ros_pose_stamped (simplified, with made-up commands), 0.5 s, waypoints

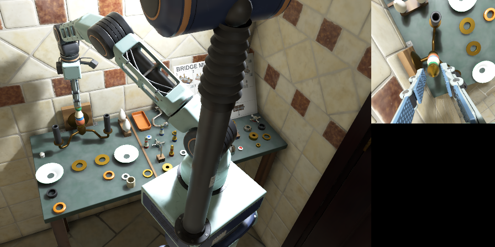R 659 86 218, 0 0 -100, -92 40 0, 35. Base. Camera -355 473 1049, 53 -52 -67, -64 -76 9
pose: {position: {x: 0.6591, y: 0.0859, z: 0.2179}, orientation: {x: -0.550, y: 0.835, z: 0.001, w: 0.002}}
gripper: {position: 0.0345}
base: {forward: 0.0000, left: 0.0000, turn_left: 0.000}

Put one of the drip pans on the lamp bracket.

pose: {position: {x: 0.6140, y: 0.1139, z: 0.2522}, orientation: {x: -0.749, y: 0.663, z: 0.000, w: 0.002}}
gripper: {position: 0.0675}
base: {forward: -0.0001, left: 0.0002, turn_left: 0.000}
